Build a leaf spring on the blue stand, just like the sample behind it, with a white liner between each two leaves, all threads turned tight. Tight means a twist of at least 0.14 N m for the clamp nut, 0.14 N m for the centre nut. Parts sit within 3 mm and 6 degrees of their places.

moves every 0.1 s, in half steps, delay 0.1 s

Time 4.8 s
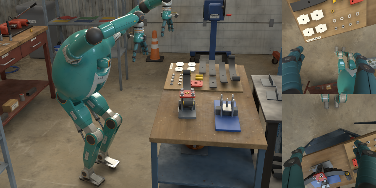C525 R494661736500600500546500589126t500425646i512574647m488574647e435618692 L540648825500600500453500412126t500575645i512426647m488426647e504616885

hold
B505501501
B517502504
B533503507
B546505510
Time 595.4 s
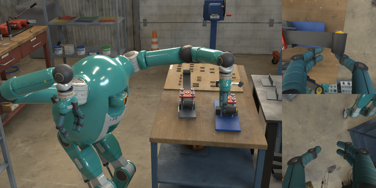C525 R429668528500600500553500585040t500471645i512528646m488528646e362635550 L593686608501600499482500402032t500525645i512476646m488476647e559642674

L473436506t500518500i500482500m500482500
L473416512i500488500
L461414526t500505500
L447428540e495448551
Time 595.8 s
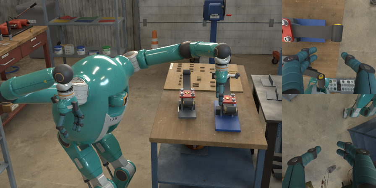C525 R429668528500600500553500585040t500471645i512528646m488528646e362635550 L588674610501600499482500402066t500543646i512459647m488459647e558636676

L447444542e493448553
L455458537e490454546
L467474525e493470533
L478484517
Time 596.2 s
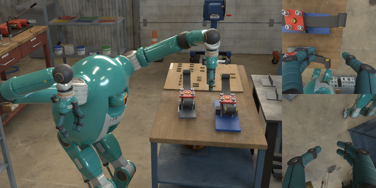C525 R429667528500600500553500585040t500471645i512528646m488528646e362635550 L577661619502600499482500402069t500544646i512458647m488457647e557626687

hold
L498498502
hold
hold
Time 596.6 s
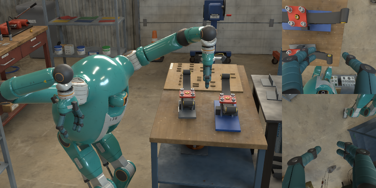C525 R429668528500600500553500585040t500471645i512528646m488528646e362635550 L574659621501600500482500402070t500544646i512458647m488457647e556624690

L500500500
hold
hold
hold
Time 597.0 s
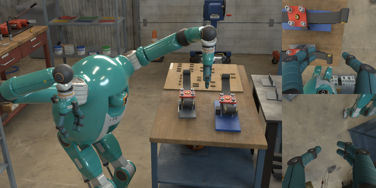C525 R429668528500600500553500585040t500471645i512528646m488528646e362635550 L574659621501600500482500402070t500544646i512458647m488457647e556624689

hold
hold
hold
hold
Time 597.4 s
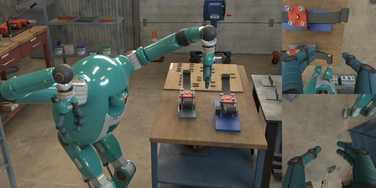C525 R429668528500600500553500585040t500471645i512528646m488528646e362635550 L574659621501600500482500402070t500544646i512458647m488457647e556624689

done
